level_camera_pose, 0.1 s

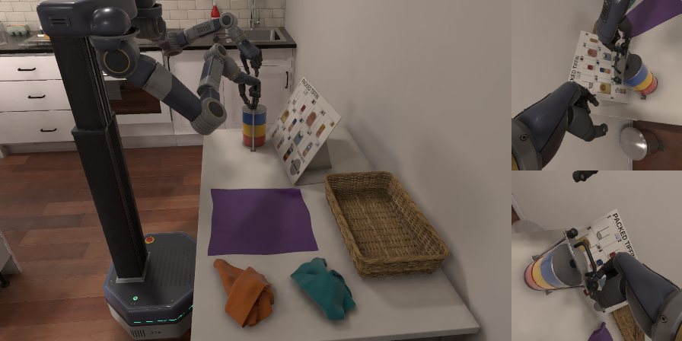R -8 553 1304, 20 95 -24, 88 -7 48, 5, tips 14 32 124, 17 58 125, 7 45 62, -10 43 56, -22 42 51. L -13 501 1529, 19 98 9, -64 6 77, 26, tips 15 -18 124, 15 -75 126, 6 -43 74, -10 -40 66, -21 -39 59. Base. Camera 1604, 0 55 83, 100 0 0
R498638576520595476588493548005t500500500i500500500m500500500r500500500l500500500 L497625632519598509436506577026t500500500i500500500m500500500r500500500l500500500 B500500500

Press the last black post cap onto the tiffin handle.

R498639576520595476588493548000t507524491i503476489 Lr500500499l499500499
